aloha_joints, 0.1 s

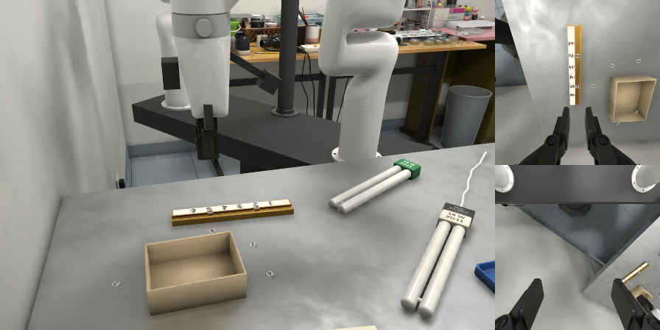R joints 49 -6 5 96 1 90 -127, 320 23 1135, 0 0 -100, 0 100 0, 89. L joints -48 13 55 108 -12 65 150, 570 305 964, 1 0 -100, 66 75 1, 22. Camera 959 694 1207, -69 -56 -46, -63 78 0
[-0.836, 0.225, 0.961, 1.883, -0.207, 1.131, 2.626, 0.25, 0.849, -0.112, 0.080, 1.681, 0.009, 1.572, -2.213, 1.00]

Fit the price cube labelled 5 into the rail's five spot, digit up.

[-0.834, 0.226, 0.960, 1.876, -0.206, 1.140, 2.626, 0.25, 0.849, -0.112, 0.081, 1.682, 0.009, 1.571, -2.213, 1.00]
